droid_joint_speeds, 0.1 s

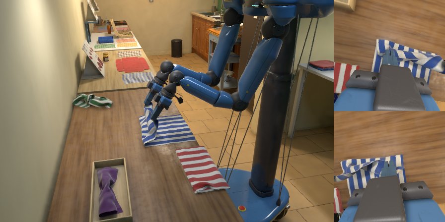R joints -15 14 103 -7 -86 12, 601 -103 932, 53 2 -85, 3 -100 0, 2. L joints -18 14 103 -10 -87 18, 594 91 932, 53 2 -85, 4 -100 0, 2. Torso joints 688. Base. Camera 769 1321 1540, -17 -89 -42, -98 20 -2

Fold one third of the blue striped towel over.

[-0.02, -0.04, 0.06, -0.03, 0.00, 0.01, 1.00, 0.01, -0.03, 0.06, 0.01, -0.02, -0.01, 0.98, 0.000, -0.131, 0.002, -0.01]
